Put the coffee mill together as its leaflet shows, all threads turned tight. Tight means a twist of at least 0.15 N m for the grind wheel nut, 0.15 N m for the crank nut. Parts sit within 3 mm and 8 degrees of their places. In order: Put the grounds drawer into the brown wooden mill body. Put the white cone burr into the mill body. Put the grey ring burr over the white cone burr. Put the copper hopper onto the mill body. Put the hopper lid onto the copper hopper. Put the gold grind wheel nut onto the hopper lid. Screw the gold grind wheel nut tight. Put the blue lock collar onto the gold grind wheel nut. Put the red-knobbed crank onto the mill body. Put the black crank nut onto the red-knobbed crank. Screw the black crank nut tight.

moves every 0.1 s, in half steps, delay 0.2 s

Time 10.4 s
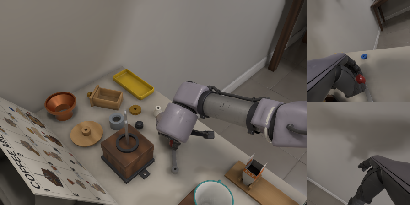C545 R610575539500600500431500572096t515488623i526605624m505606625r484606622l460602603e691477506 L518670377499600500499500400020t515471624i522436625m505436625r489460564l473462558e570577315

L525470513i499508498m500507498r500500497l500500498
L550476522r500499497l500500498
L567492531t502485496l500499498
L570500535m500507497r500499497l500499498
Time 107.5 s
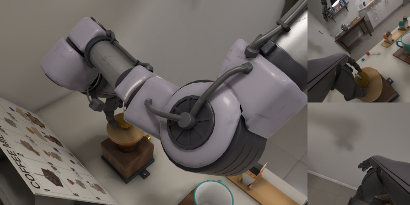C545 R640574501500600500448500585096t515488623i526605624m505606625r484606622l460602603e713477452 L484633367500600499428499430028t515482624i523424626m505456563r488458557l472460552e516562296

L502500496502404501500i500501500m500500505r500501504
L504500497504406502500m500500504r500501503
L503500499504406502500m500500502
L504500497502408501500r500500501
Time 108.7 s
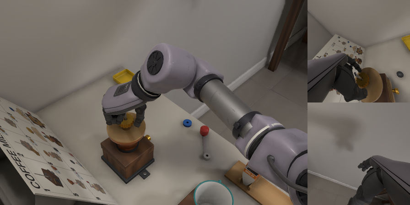C545 R640575501500600500448500585096t515488623i526605624m505606625r484606622l460602603e713477452 L484633365501600501599499483030t515484624i523423626m505456574r489460566l473462559e556579293

L504500502497398501500
L504500505497400501500t501498500i500502500
L504500505497410501500t500495500i499505500
L503498504498422499500t500495500i499505500
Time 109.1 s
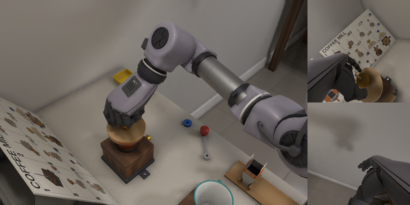C545 R640574501500600500448500585096t515488623i526605624m505606625r484606622l460602603e713477452 L485633365500600501582499557030t515484624i523423626m505456574r489460566l473462559e559585316

L501498503498440499500t500495500i500505500
L499500502498460499500t500496500i500501500
L502500501498480499500t500501500i500502500
Lt501495499i500507498r500500499
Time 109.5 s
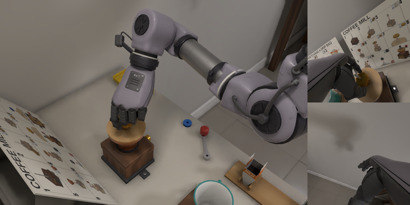C545 R640574501500600500448500585096t515488623i526605624m505606625r484606622l460602603e713477452 L486633365499600501539499592023t515480624i523428626m505456574r489460566l473462559e552585329

Lt502490498i499513497m500500497r500500497l500500498
Lt502486497i499516496
L500500500500504500500t501491498i499510498m500500497r500500497l500500497
L500500500500526500500t501495499i500506499m500500497r500500497
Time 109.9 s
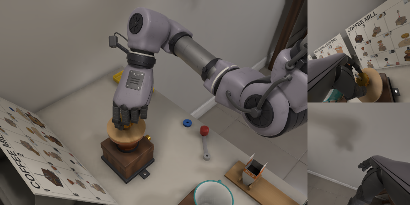C545 R640575501500600500448500585096t515488623i526605624m505606625r484606622l460602603e713477452 L486633365500600500530500595021t515479624i523429625m505456573r489460565l473462559e551585331

L498500499500552500500m500500497r500500497l500500498
L499500497500576500500m500500497r500500497l500500498
L496500498500590500500t500493499i499508498m500500497l500500498
L496502498500598500500t500492499i499510498m500500497r500499498l500499498
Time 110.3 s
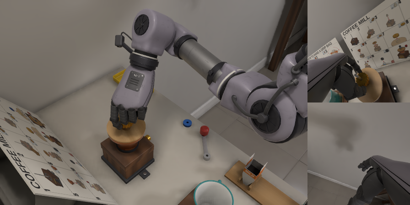C545 R640574501500600500448500585096t515488623i526605624m505606625r484606622l460602603e713477452 L486633365500600500549500587021t515479624i523429626m505456569r489460561l473462555e554585328

L496500498500602500500t500490498i499511497m500500497r500499498l500499498
L496500498502600501500t501489498i499512497r500499498
L496500500502600501500t501487498i499513497m500499498r500499498l500499499
L496500500502600501500t502486497i499513497r500499499l500499499
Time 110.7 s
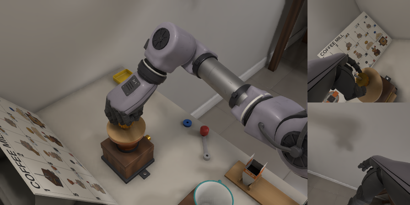C545 R640574501500600500448500585096t515488623i526605624m505606625r484606622l460602603e713477452 L485633365500600499597500524020t514478624i523430625m505456564r488459558l473461552e560583304

L497500501502600501500r500499499
L497500501501600498500l500499499
L496500503501602498500
L496500503501600498500
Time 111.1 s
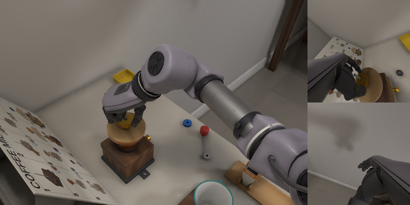C545 R640574501500600500448500585096t515488623i526605624m505606625r484606622l460602603e713477452 L484633365499600499592500460021t514478624i523430625m505455563r488458556l472460551e554576289

L498500504501600498500
L498500504501596498500
L498500504501592498500
L498500504499594497500
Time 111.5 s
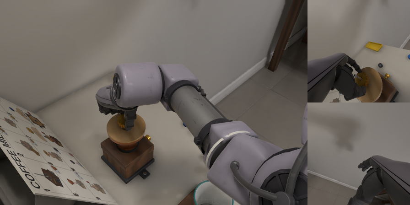C545 R640575501500600500448500585096t515488623i526605624m505606625r484606622l460602603e713477452 L484633366498600499538500408021t514478624i523430625m505455563r488457556l472460551e534562277

L500498504499596497500
L500498504499596497500
L500498504499598497500
L503498504499602497500
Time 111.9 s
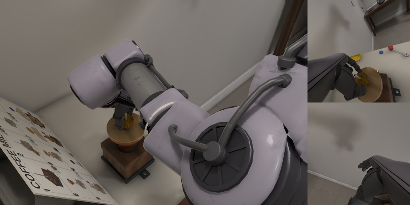C545 R640575501500600500448500585096t515488623i526605624m505606625r484606622l460602603e712477452 L484633367497600500469499405021t515478624i523430625m505455563r488457556l472460551e519556283

L503498504497602496500
L503498504496594498500
L503498504496584498500t500488498i499512497
L502498501496564498500t500495499i500506499
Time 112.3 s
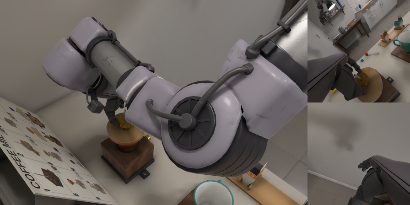C545 R640575501500600500448500585096t515488623i526605624m505606625r484606622l460602603e712477452 L484633367498600501413499451021t515478624i523430625m505455563r488457556l472460551e517565302

L501498503498544499500t501500500i500499500
L501498503497508501500t500501500
L499498502497468501500
L496500498498436499500t500501500i500499500
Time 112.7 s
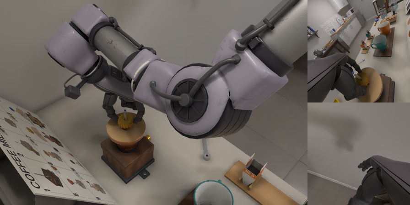C545 R640574501500600500448500585096t515488623i526605624m505606625r484606622l460602603e712477452 L485633367500600502400500498022t515479624i523429626m505455563r488457556l472460551e519570318

L495500497500416500500t500502500i500498500
L496500495500404500500t500505500i500496500m500500502r500501502l500501501
L497498496503404499500t500504500i500496500m500501505r500501505l500501504
L499498497503404499500m500502507r500501505l501502505
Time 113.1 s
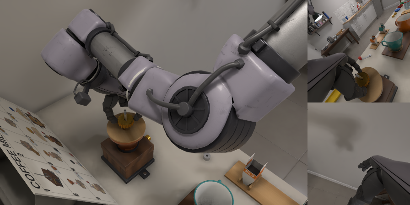C545 R640574501500600500448500585096t515488623i526605624m505606625r484606622l460602603e713477452 L484633367498600500409499458024t515480624i523427626m505455563r488457556l472460551e517567306

L499500497503402499500m500501507r500501506l501502506
L499500497503402499500m500500506r500501505l500501504
L500500496504406500500r500501504l500500503
L502500496504408502500
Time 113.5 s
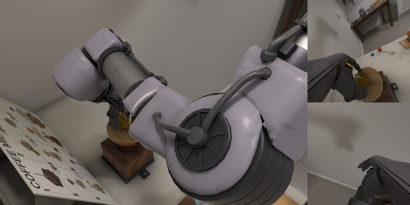C545 R640574501500600500448500585096t515488623i526605624m505606625r484606622l460602603e713477452 L483633367499600499460498408029t515484624i523423626m505457570r489459562l473462556e518557286

L502500496502410501500
L501500498502406501500
L502500496502402501500
L504500497501404503500
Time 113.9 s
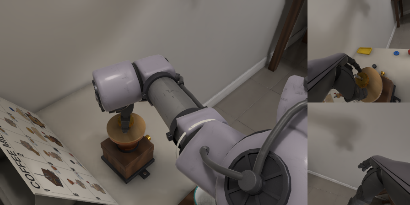C545 R640574501500600500448500585096t515488623i526605624m505606625r484606622l460602603e713477452 L483633366500600499527499404030t515484624i523423626m505457574r489460566l473462559e529559277

L503500499501402503500
L503502499499402502500
L504502497499402502500
L503500499499400502500
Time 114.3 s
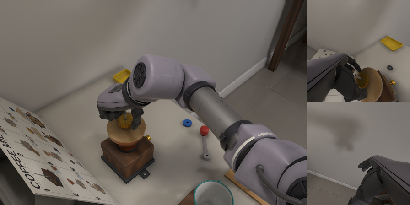C545 R640575501500600500448500585096t515488623i526605624m505606625r484606622l460602603e713477452 L484633365500600500584500445030t515484624i523423626m505457574r489460566l473462559e549573284

L504500500499400502500
L504500502497402501500
L504502500498402499500
L504500502498408499500t500497500i500504500
